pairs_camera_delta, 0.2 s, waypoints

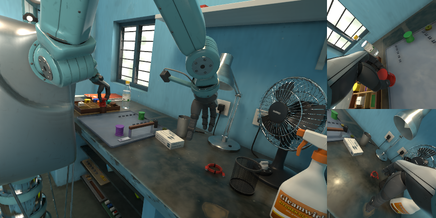R 104 63 485, -13 96 26, 60 -13 79, 96, tips 15 -12 123, 21 106 124, 4 106 125. L -365 -58 1017, -13 95 27, -36 21 -91, 29, tips 15 -24 124, 21 -67 125, 4 -69 125. Base. Camera 376, 13 -96 -25

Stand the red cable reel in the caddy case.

R: position x=+0 y=-1 z=+0 rotation rx=-0.1 ry=+0.0 rz=+0.0 | L: position x=-40 y=-15 z=+36 rotation rx=+1.7 ry=-7.6 rz=-1.8 grip=-15 thumb thumb_x=+2 thumb_y=-20 thumb_z=-6 index index_x=+0 index_y=+13 index_z=-4 middle middle_x=+1 middle_y=+6 middle_z=-2 | base forward=+0 left=+1 turn_left=+0.0
